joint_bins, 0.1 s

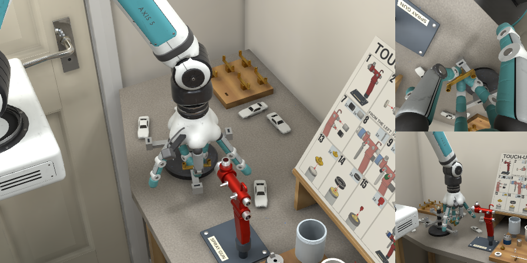R joints 16 19 133 1 28 -90, 422 -101 96, 0 1 -100, 29 96 1, 9, tips 0 -13 147, 90 -29 145, 7 10 146, -7 10 146, -98 -32 142. Torso joints 759. Base. Camera 68 -989 1030, 28 70 -66, 91 -41 -4

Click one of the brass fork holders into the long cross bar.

128 128 128 128 128 128 0 128 128 128 128 128 128 128 128 128 128 128 128 128 128 128 128 128 128 128
